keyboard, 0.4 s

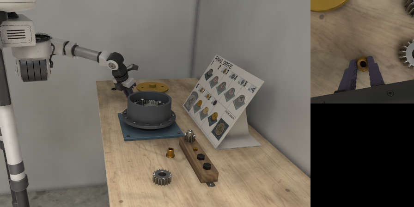R -105 545 1434, 30 89 34, 75 0 -66, 22. Base. Camera 574, 1 37 93, 100 -4 0

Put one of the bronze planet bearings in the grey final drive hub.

> d2 r23 s8 x10
